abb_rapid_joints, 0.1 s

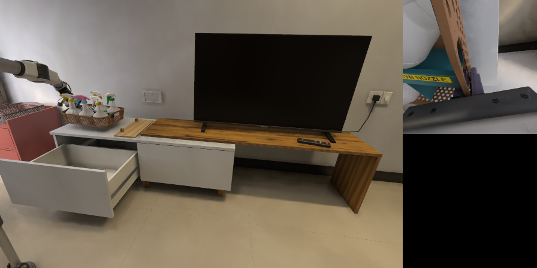R joints 5 75 -102 43 62 -65 45, 951 147 474, 36 -21 -91, -3 97 -24, 8. Torso joints 415. Base. Camera -245 -1028 905, 91 19 -38, 22 -98 3
MoveAbsJ [5.3,74.9,-101.5,43.3,61.8,-65.0,45.3], vmax, fine, tool0;
g_MoveTo 7.6;
Set_torso [414.9];
Set_base [0.0,0.0,0.0];

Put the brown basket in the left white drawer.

MoveAbsJ [5.7,75.3,-102.2,45.2,61.1,-67.0,46.2], vmax, fine, tool0;
g_MoveTo 0.0;
Set_base [0.0,-0.1,0.0];
